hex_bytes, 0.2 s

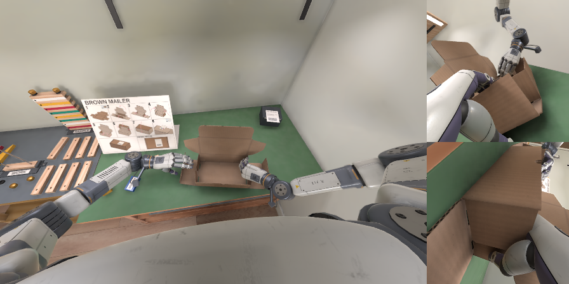R 169 658 329, 2 51 86, -100 -1 3, 0, tips 16 40 123, 21 51 126, 4 51 125, -12 51 121, -28 49 109. L -149 648 297, 68 73 2, -73 68 -2, 96, tips 15 12 123, 21 -105 124, 4 -106 125, -12 -107 122, -27 -101 104. Base. Head -9 54. Camera 705, 0 81 58, 100 0 0

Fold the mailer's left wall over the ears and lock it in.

800800800800800800FFF8008008007F37F37F38008008007F881A80D80080080080080484383C7F97FA000800800800800800800800800800800800800800800800800800800800800
